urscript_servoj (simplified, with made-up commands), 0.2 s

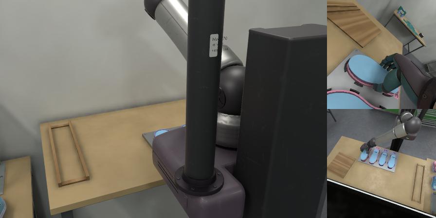R joints -10 61 -52 111 48 12 26, 411 -320 53, 0 0 -100, 1 -100 0, 59, tips 15 8 125, 21 83 126, 4 81 126, -12 80 122, -28 90 109. Torso joints 750. Base. Camera -456 381 555, 85 -34 -40, -38 -93 -1
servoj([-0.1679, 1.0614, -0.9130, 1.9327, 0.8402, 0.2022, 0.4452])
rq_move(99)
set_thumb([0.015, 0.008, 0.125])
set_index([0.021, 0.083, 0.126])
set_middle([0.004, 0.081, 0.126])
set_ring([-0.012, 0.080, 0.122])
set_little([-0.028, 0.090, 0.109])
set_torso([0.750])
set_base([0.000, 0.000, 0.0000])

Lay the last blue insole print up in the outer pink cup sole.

servoj([-0.1608, 1.0542, -0.9051, 1.9410, 0.8404, 0.1909, 0.4379])
rq_move(139)
set_thumb([0.015, 0.015, 0.124])
set_index([0.021, 0.078, 0.125])
set_middle([0.004, 0.078, 0.125])
set_ring([-0.012, 0.079, 0.122])
